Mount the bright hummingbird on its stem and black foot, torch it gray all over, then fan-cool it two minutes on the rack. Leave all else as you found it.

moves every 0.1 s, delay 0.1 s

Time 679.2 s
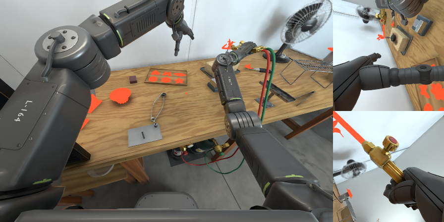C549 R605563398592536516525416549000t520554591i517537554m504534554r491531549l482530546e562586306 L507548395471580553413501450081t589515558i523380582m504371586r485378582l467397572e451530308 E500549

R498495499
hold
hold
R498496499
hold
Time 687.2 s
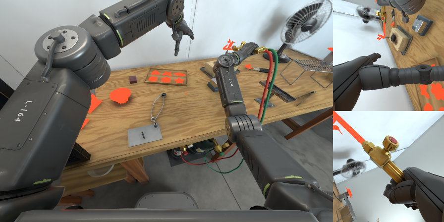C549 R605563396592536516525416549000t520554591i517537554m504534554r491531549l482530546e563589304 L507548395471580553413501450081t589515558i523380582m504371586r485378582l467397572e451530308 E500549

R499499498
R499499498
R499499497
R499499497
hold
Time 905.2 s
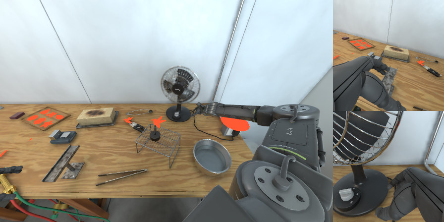C538 R544628406443579524539500592029t513510604i512568606m505536562r492534555l482533550e595563315 L385595284558567547563500423078t513506604i520415605m505416606r492466555l482467550e382566170 E464538

hold
hold
hold
hold
hold
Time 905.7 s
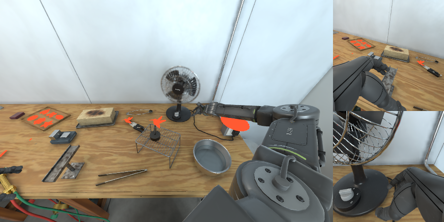C538 R544628406443579524539500592029t513510604i512568606m505536562r492534555l482533550e595563315 L385595284558567547563500423078t513506604i520415605m505416606r492466555l482467550e382566170 E464538

hold
hold
hold
hold
hold
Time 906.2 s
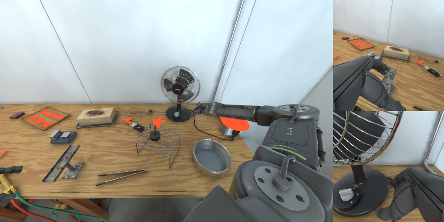C538 R544628406443579524539500592029t513510604i512568606m505536562r492534555l482533550e595563315 L385595284558567547563500423078t513506604i520415605m505416606r492466555l482467550e382566170 E464538

hold
hold
hold
hold
hold
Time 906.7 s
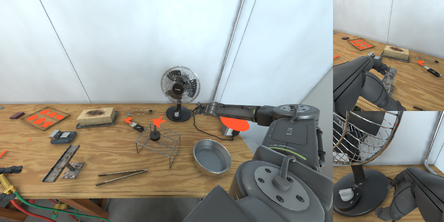C538 R544628406443579524539500592029t513510604i512568606m505536562r492534555l482533550e595563315 L385595284558567547563500423078t513506604i520415605m505416606r492466555l482467550e382566170 E464538

hold
hold
hold
hold
hold
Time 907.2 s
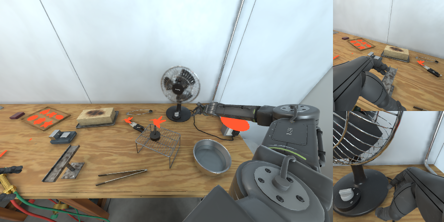C538 R544628406443579524539500592029t513510604i512568606m505536562r492534555l482533550e595563315 L385595284558567547563500423078t513506604i520415605m505416606r492466555l482467550e382566170 E464538

hold
hold
hold
hold
hold
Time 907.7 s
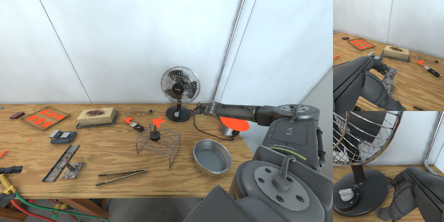C538 R544628406443579524539500592029t513510604i512568606m505536562r492534555l482533550e595563315 L385595284558567547563500423078t513506604i520415605m505416606r492466555l482467550e382566170 E464538

hold
hold
hold
hold
hold
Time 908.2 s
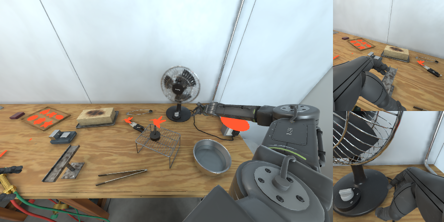C538 R544628406443579524539500592029t513510604i512568606m505536562r492534555l482533550e595563315 L385595284558567547563500423078t513506604i520415605m505416606r492466555l482467550e382566170 E464538

hold
hold
hold
hold
hold
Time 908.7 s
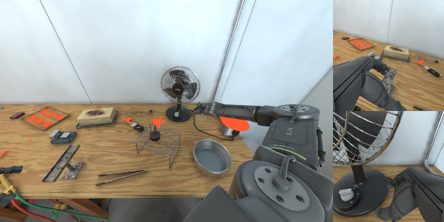C538 R544628406443579524539500592029t513510604i512568606m505536562r492534555l482533550e595563315 L385595284558567547563500423078t513506604i520415605m505416606r492466555l482467550e382566170 E464538

hold
hold
hold
hold
hold
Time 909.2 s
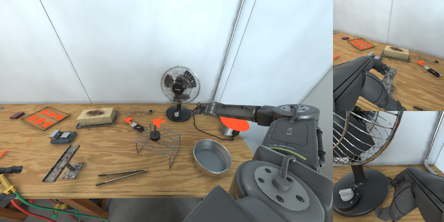C538 R544628406443579524539500592029t513510604i512568606m505536562r492534555l482533550e595563315 L385595284558567547563500423078t513506604i520415605m505416606r492466555l482467550e382566170 E464538

hold
hold
hold
hold
hold
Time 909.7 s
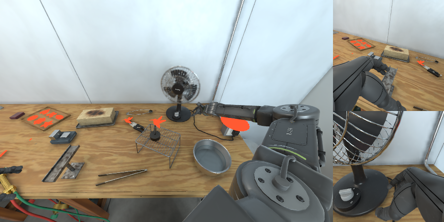C538 R544628406443579524539500592029t513510604i512568606m505536562r492534555l482533550e595563315 L385595284558567547563500423078t513506604i520415605m505416606r492466555l482467550e382566170 E464538

hold
hold
hold
hold
hold
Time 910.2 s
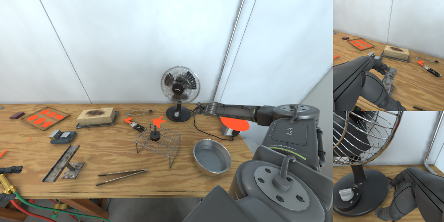C538 R544628406443579524539500592029t513510604i512568606m505536562r492534555l482533550e595563315 L385595284558567547563500423078t513506604i520415605m505416606r492466555l482467550e382566170 E464538

hold
hold
hold
hold
hold
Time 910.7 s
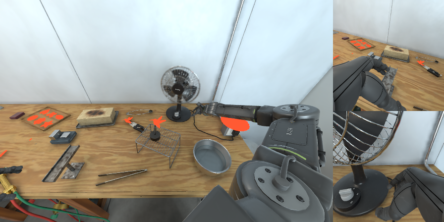C538 R544628406443579524539500592029t513510604i512568606m505536562r492534555l482533550e595563315 L385595284558567547563500423078t513506604i520415605m505416606r492466555l482467550e382566170 E464538

hold
hold
hold
hold
hold
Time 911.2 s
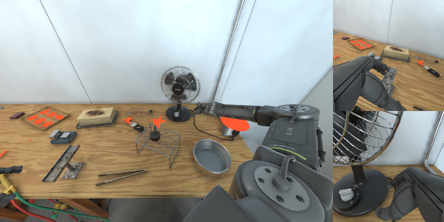C538 R544628406443579524539500592029t513510604i512568606m505536562r492534555l482533550e595563315 L385595284558567547563500423078t513506604i520415605m505416606r492466555l482467550e382566170 E464538

hold
hold
hold
hold
hold
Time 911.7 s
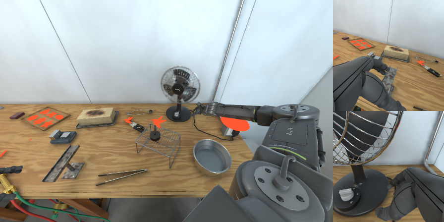C538 R544628406443579524539500592029t513510604i512568606m505536562r492534555l482533550e595563315 L385595284558567547563500423078t513506604i520415605m505416606r492466555l482467550e382566170 E464538

hold
hold
hold
hold
hold
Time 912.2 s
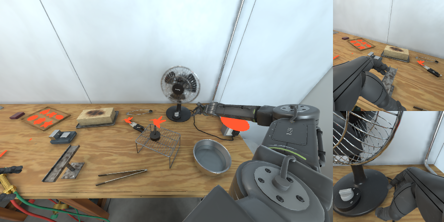C538 R544628406443579524539500592029t513510604i512568606m505536562r492534555l482533550e595563315 L385595284558567547563500423078t513506604i520415605m505416606r492466555l482467550e382566170 E464538

hold
hold
hold
hold
hold
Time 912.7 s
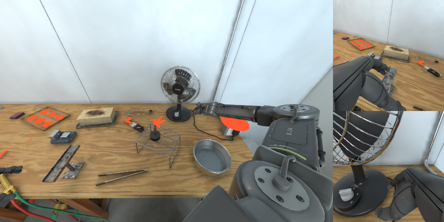C538 R544628406443579524539500592029t513510604i512568606m505536562r492534555l482533550e595563315 L385595284558567547563500423078t513506604i520415605m505416606r492466555l482467550e382566170 E464538

hold
hold
hold
hold
hold
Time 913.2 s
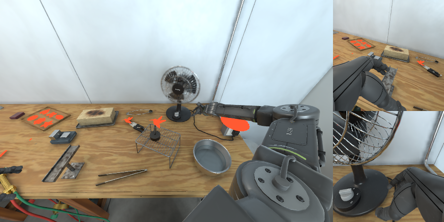C538 R544628406443579524539500592029t513510604i512568606m505536562r492534555l482533550e595563315 L385595284558567547563500423078t513506604i520415605m505416606r492466555l482467550e382566170 E464538

hold
hold
hold
hold
hold
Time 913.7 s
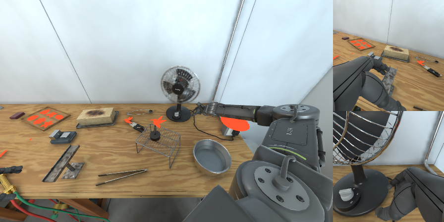C538 R544628406443579524539500592029t513510604i512568606m505536562r492534555l482533550e595563315 L385595284558567547563500423078t513506604i520415605m505416606r492466555l482467550e382566170 E464538

hold
hold
hold
hold
hold
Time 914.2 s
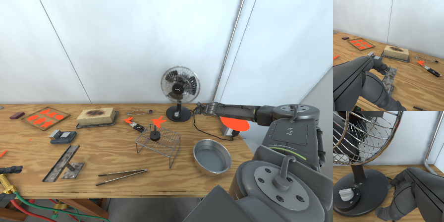C538 R544628406443579524539500592029t513510604i512568606m505536562r492534555l482533550e595563315 L385595284558567547563500423078t513506604i520415605m505416606r492466555l482467550e382566170 E464538

hold
hold
hold
hold
hold
